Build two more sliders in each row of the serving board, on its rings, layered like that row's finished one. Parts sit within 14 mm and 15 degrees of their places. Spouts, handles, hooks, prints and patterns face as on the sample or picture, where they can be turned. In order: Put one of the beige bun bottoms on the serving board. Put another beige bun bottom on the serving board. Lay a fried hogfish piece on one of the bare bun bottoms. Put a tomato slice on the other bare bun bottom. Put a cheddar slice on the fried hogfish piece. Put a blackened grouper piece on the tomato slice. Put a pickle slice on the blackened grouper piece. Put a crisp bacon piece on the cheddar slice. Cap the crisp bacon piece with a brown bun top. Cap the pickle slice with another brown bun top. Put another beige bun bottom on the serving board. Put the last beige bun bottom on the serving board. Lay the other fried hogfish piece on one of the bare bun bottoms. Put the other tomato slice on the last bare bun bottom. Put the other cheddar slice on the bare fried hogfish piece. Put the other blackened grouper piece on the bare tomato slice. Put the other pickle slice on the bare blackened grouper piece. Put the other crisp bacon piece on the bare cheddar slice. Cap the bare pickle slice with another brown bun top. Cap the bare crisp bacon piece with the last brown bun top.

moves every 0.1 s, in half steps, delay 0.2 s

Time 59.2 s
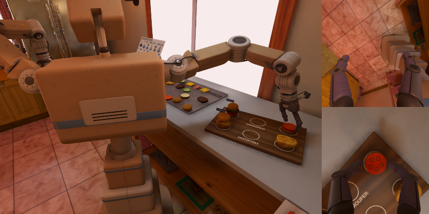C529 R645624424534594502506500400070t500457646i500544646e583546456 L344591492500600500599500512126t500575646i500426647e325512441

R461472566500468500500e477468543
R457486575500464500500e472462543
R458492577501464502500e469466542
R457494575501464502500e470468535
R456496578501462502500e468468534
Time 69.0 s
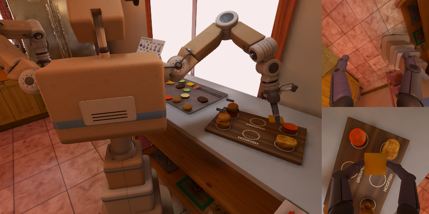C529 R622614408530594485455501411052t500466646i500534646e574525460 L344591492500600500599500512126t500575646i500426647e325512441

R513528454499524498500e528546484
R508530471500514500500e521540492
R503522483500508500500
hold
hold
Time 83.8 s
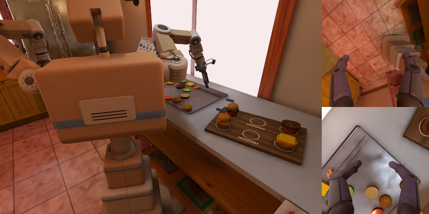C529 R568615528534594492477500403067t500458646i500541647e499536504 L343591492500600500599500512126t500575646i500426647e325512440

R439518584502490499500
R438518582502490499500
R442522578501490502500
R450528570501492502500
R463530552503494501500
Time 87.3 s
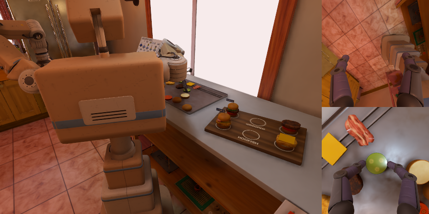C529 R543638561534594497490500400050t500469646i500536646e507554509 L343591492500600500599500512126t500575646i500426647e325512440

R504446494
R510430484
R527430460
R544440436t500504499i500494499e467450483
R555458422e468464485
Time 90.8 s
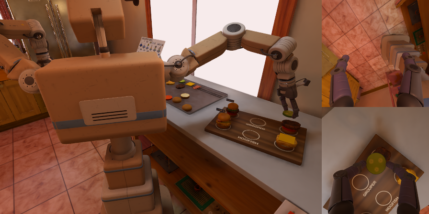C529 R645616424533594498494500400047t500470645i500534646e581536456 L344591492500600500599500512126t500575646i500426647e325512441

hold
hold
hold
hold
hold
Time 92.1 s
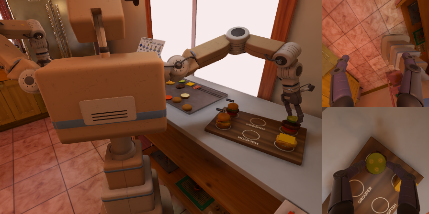C529 R646620423534594498494500400047t500470645i500534646e582538455 L344591492500600500599500512126t500575646i500426647e325512441

R499512498
hold
hold
hold
Rt500502500i500497500
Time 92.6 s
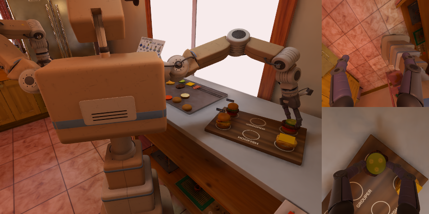C529 R646623423534594498494500400047t500470645i500533646e582540455 L344591492500600500599500512126t500575646i500426647e325512441

Rt500499500i500499500
R499494498t500498500i500502500
R497490499t500496500i500504500
R496478502t500491500i500508500
R491464509500498500500
R477458534500494500500i500503500
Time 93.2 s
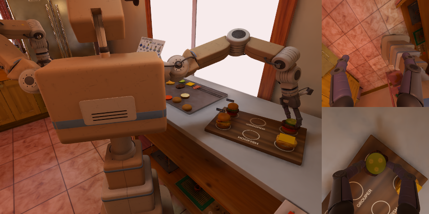C529 R646622423534594498494500400052t500467646i500536646e582539456 L344591492500600500599500512126t500575646i500426647e325512441

R461460562500492500500
R451474582500490500500
R447490591501488502500e450470570
R444498595501488502500
R443498593501488502500
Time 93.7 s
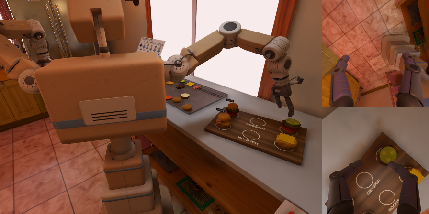C529 R638614438535594500500500400064t500460646i500540646e572531471 L344591492500600500599500512126t500575646i500426647e325512441

R443500593501488502500
R443500593501488502500
R443500593501488502500
R445500592501488502500
R445500592500488500500
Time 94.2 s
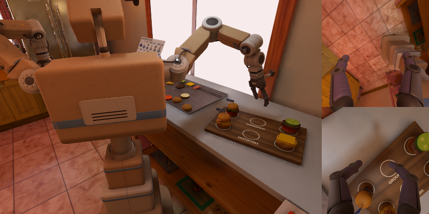C529 R622615464534594504512500401064t500460646i500540646e554528489 L344591492500600500599500512126t500575646i500426647e325511441

R446500594502488499500
R447500591503488501500e429500533
R445502592501488502500e429500528
R444502595500488500500e429504524
R444504595500488500500
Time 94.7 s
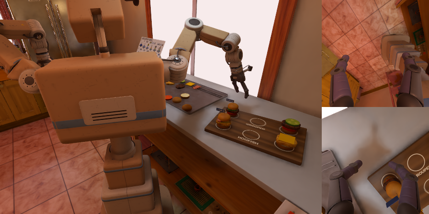C529 R608616490534594508523500403064t500460646i500540646e535529499 L344591492500600500599500512126t500575646i500426647e325511440

R444504595501488502500
R447502591501488502500
R449504590502488499500
R446506594502486499500
R446506594501486502500
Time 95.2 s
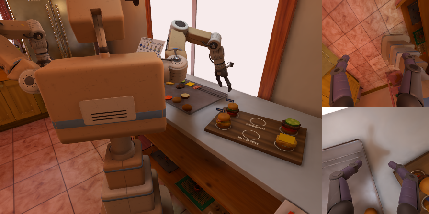C529 R591618519532594512534500406064t500460646i500540646e518532504 L344591492500600500599500512126t500575646i500426647e325512440

R446506594501488502500
R446506594502488499500e478512504
R447508591502488499500
R446506594503488501500
R450508592503488501500
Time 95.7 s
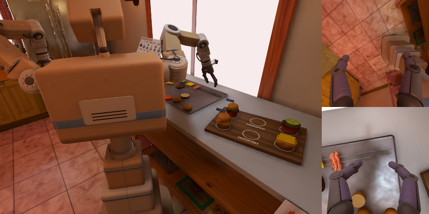C529 R576620545531594515545500411064t500460646i500540646e511536505 L344591492500600500599500512126t500575646i500426647e325512440

R453514586500488500500
R456518578500490500500
R465524560503492501500
R479524535503494501500
R491514513
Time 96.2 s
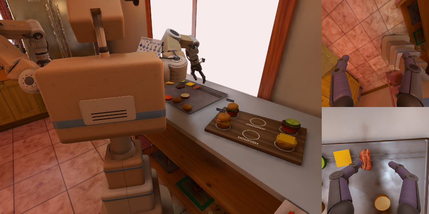C529 R564625567529594518553499415064t500460646i500540646e515544508 L344591492500600500599500512126t500575646i500426647e325512440

R498504501
hold
hold
hold
hold
R501498497
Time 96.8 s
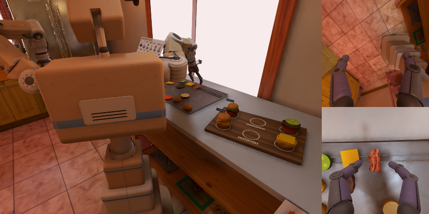C529 R563628569529594519554500416064t500460646i500540646e516546508 L344591492500600500599500512126t500575646i500426647e325512440

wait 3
R503506496t500505500i500495500
R504516498
R504524498i500495500
R504524498t500505500i500495500
R501522497502502499500i500495500
R500522496t500501500i500499500
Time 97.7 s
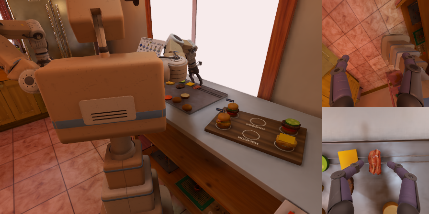C529 R563632570529594518554500416055t500464646i500536646e517550509 L344591492500600500599500512126t500575646i500426647e325512440

R500516496500500500500t500503500i500494499
R501510497t500500501i500499500
Rt500503500i500495500
Rt500500501i500501500
Rt500501500i500500501
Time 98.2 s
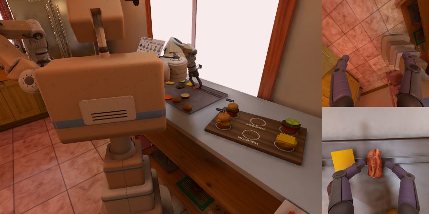C529 R564637570529594518554500416046t500468646i500530646e518553509 L344591492500600500599500512126t500575646i500426647e325512440

Ri500501500
Rt500506499i500496500
Rt500506500i500495500
hold
Rt500505500i500495500
Rt500505500i500495500
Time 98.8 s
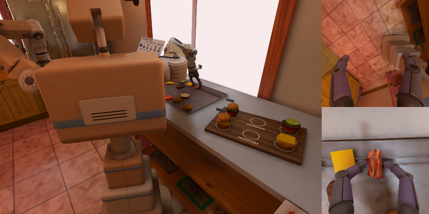C529 R564637570529594519554500416035t500475646i500526647e518552509 L344591492500600500599500512126t500575646i500426647e325512440

Rt500505500i500495500
Rt500502499i500497499
Rt500504498i500493498
hold
R500486496t500505499i500492498
R500468496
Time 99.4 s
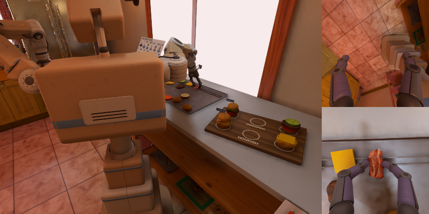C529 R564637570529594519554500416030t500477646i500524647e518552509 L344591492500600500599500512126t500575646i500426647e325512440

R502446490
R507432479500504500500
R515434450500510500500
R524446423500516500500e469446486
R532458406498518501500
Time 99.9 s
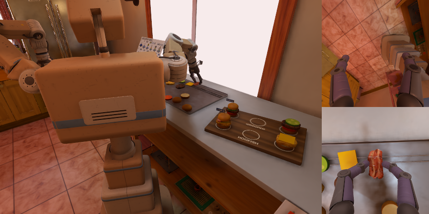C529 R565625567529594519552501415030t500477646i500523647e513543507 L344591492500600500599500512126t500575646i500426647e325512440

R535470400498520501500
R535476400498522501500
R536474397497522499500
R537474399497520499500
R538474396498520501500e504474489
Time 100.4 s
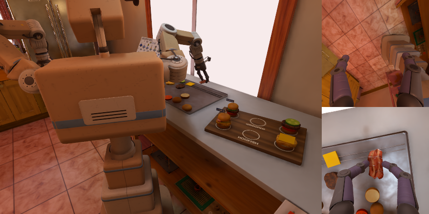C529 R574615539532594513535501406030t500477646i500523647e506532504 L344591492500600500599500512126t500575646i500426647e325511440

R537476399498522501500e512472488
R537476399497522499500e514476488
R537476399497520499500
R537474399498520501500
R535474400498522501500
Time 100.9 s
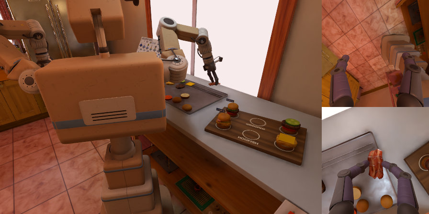C529 R583609515534594507518501402030t500477646i500523647e509525500 L344591492500600500599500512126t500575646i500426647e325512440

R537474399500522500500
R537478399500520500500
R537482399497520499500e546478484
R537486399497522499500
R537492399498522501500
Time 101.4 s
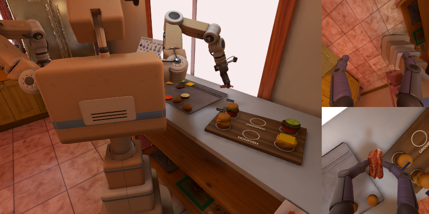C529 R594603485534594500497501400029t500477646i500523647e520518496 L344591492500600500599500512126t500575646i500426647e325512440

R537498399500520500500
R537500399499520498500
R535504400497520499500
R536510397498522501500e572498465
R537514399500522500500
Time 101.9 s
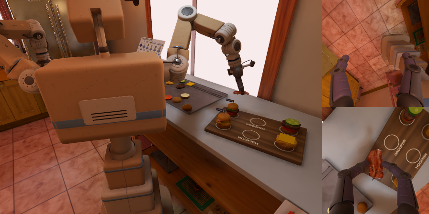C529 R603603460533594494479501402029t500477646i500523646e539516489 L344591492500600500599500512126t500575646i500426647e325511441

R536516402499520498500
R535516400499520498500
R535516400499520498500
R535516400500520500500
R535516400500520500500
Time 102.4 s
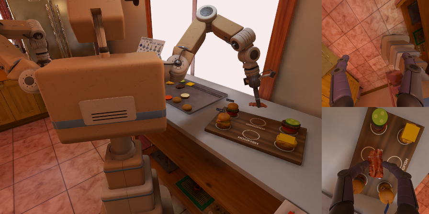C529 R614608430531594486459500409029t500477646i500523646e559518476 L344591492500600500599500512126t500575646i500426647e325512441

R535518400499522498500e557522434
R533518404499520498500
R529522414499518498500
R525528429499514498500e542550459
R517530454499510498500e531548478
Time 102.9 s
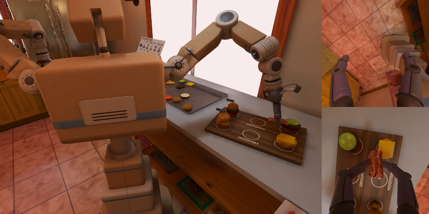C529 R623613406527594482444500417029t500477646i500523646e575525458 L344591492500600500599500512126t500575646i500426647e325512441

R507526474e520536490
R501514488499502498500e510520497
hold
hold
hold
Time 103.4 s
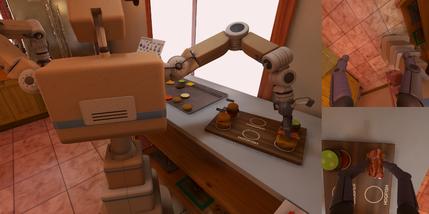C529 R626620398527594479439500421029t500477646i500523646e580533454 L344591492500600500599500512126t500575646i500426647e325511441

hold
hold
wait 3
R496508497
R497520499
R499520498
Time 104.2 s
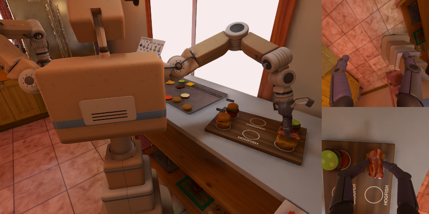C529 R626620398527594479439500421029t500477646i500523646e580534454 L344591492500600500599500512126t500575646i500426647e325511441

R498512496
R498504496
hold
hold
Rt500504499i500495499
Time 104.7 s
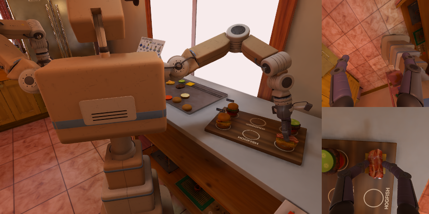C529 R626624398527594479439500421030t500477646i500524647e581535454 L344591492500600500599500512126t500575646i500426647e325511441

R499496498t500501500i500498500
Rt500499500i500501500
R499492498t500497500i500503500
R496480502t500495500i500505500
R490464507500504500500t500483500i500516500
R473452522500512500500t500480500i500519500
R456448542500522500500
R441456561500530500500
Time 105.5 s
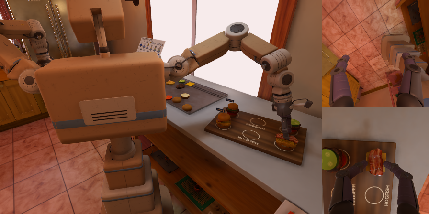C529 R624618400526594478436500423058t500462647i500537647e578531458 L344591492500600500599500512126t500575646i500426647e325511441

R431468572501534502500
R427476574501534502500
R425478575501536502500
R427478574501536502500
R429476573501536502500
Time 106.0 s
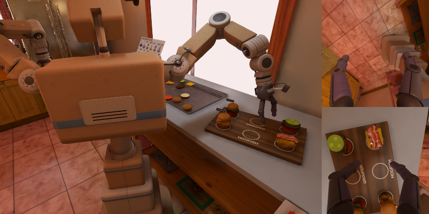C529 R606609419519594471416501446074t500455646i500545647e560522479 L344591492500600500599500512126t500575646i500426647e325511441

R425476575501536502500
R425478575501536502500
R428484576501536502500
R427488574501536502500e413490523
R428492576501538502500e416488515
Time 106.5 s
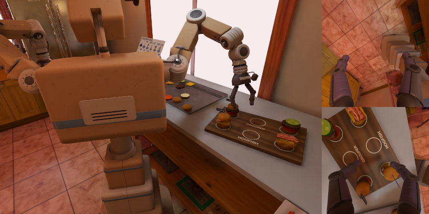C529 R588605438510594467404501473074t500455646i500545647e536519493 L344591492500600500599500512126t500575646i500426647e325511441

R428494576501538502500
R429500573501536502500
R428506576501536502500
R430520575501536502500
R433532571503534501500
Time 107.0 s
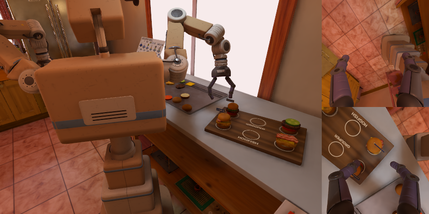C529 R568604458499594465400501506074t500455646i500545647e515518496 L344591492500600500599500512126t500575646i500426647e325511441

R433540571503534501500
R434542570503534501500
R434542570504534503500e492504502
R436542570504534503500e497506504
R441544565503530501500e500514509
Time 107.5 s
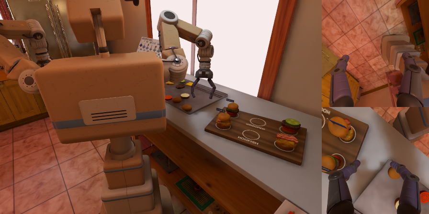C529 R549614478488594467407501537074t500455646i500545647e508520497 L343591492500600500599500512126t500575646i500426647e325512440

R448546557503526501500
R462544541503520501500
R478536524503512501500
R492520511503506501500
R498504501
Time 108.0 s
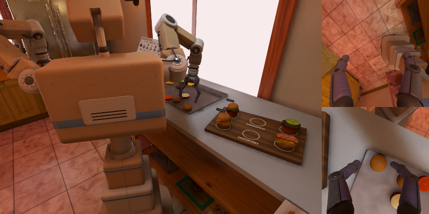C529 R535627493481594471418501557074t500455646i500545647e508525500 L343591492500600500599500512126t500575646i500426647e325511440

hold
hold
R502498499
hold
R504500498
R504500500
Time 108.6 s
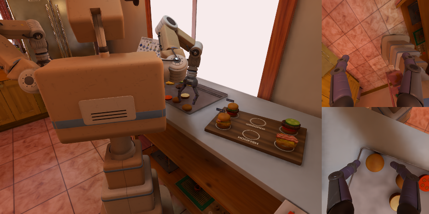C529 R535628493480594472419500558074t500455646i500545647e508526501 L343591492500600500599500512126t500575646i500426647e325511440

hold
hold
hold
R502514499
R504530500
